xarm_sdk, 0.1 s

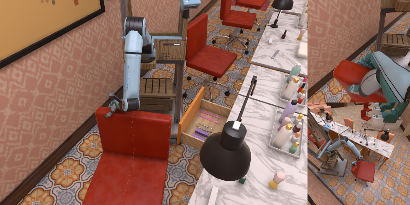R 708 -244 273, 11 -67 -73, -99 -3 -12, 59, tips 17 12 125, 20 87 125, 3 86 125, -13 84 121, -27 89 109. Camera 1592 71 1201, -72 -4 -69, -4 100 -1
arm.set_servo_cartesian([708.0, -243.9, 273.0, -170.9, -42.1, -94.2])
arm.set_gripper_position(523)
arm.move_thumb(17.2, 12.1, 124.8)
arm.move_index(20.4, 86.8, 125.4)
arm.move_middle(3.2, 85.7, 124.9)
arm.move_ring(-12.9, 84.0, 121.3)
arm.move_little(-27.4, 88.5, 109.4)

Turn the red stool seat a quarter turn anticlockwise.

arm.set_servo_cartesian([738.0, -291.5, 272.8, -170.1, -41.8, -82.2])
arm.set_gripper_position(395)
arm.move_thumb(19.6, 59.5, 108.5)
arm.move_index(20.0, 59.4, 121.6)
arm.move_middle(3.9, 69.8, 122.0)
arm.move_ring(-12.5, 77.8, 120.7)
arm.move_little(-27.1, 87.4, 109.8)
